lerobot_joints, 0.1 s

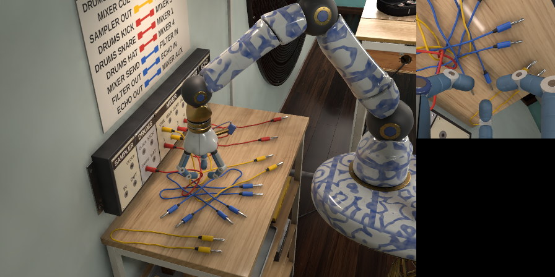R joints -6 31 27 96 -16 57 -71, 494 205 134, -1 0 -100, -32 95 0, 32, tips 0 -24 133, 20 12 133, -21 12 133. Torso joints 582. Base. Camera 90 1079 896, 33 -76 -56, -93 -37 -5
{"j1.pos": -5.6, "j2.pos": 31.2, "j3.pos": 26.7, "j4.pos": 95.7, "j5.pos": -16.1, "j6.pos": 57.3, "j7.pos": -70.8, "grip.pos": 22, "thumb_x.pos": 0.0, "thumb_y.pos": -24.3, "thumb_z.pos": 132.6, "index_x.pos": 20.3, "index_y.pos": 11.8, "index_z.pos": 132.5, "middle_x.pos": -20.8, "middle_y.pos": 11.9, "middle_z.pos": 132.7, "t1.pos": 581.6, "forward.pos": 0.0, "left.pos": 0.0, "turn_left.pos": 0.0}

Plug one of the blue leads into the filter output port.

{"j1.pos": -4.2, "j2.pos": 38.4, "j3.pos": 31.4, "j4.pos": 87.9, "j5.pos": -21.9, "j6.pos": 59.9, "j7.pos": -93.2, "grip.pos": 22, "thumb_x.pos": 0.0, "thumb_y.pos": -24.2, "thumb_z.pos": 132.6, "index_x.pos": 20.6, "index_y.pos": 11.9, "index_z.pos": 132.7, "middle_x.pos": -20.8, "middle_y.pos": 11.9, "middle_z.pos": 132.8, "t1.pos": 581.6, "forward.pos": 0.2, "left.pos": 0.0, "turn_left.pos": 0.0}
